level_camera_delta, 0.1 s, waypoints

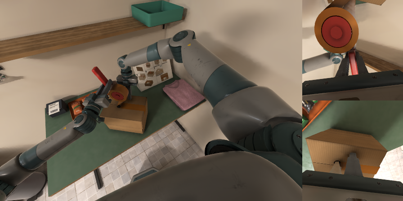R -155 618 508, -2 97 -24, 99 -1 -13, 0. L -246 432 468, 15 -1 99, -93 32 14, 22. Base. Head -22 52. Camera 1646, 0 79 62, 100 0 0

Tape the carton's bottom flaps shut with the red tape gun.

R499504500500500501500 L383524517494499465478 B500500500 E504499
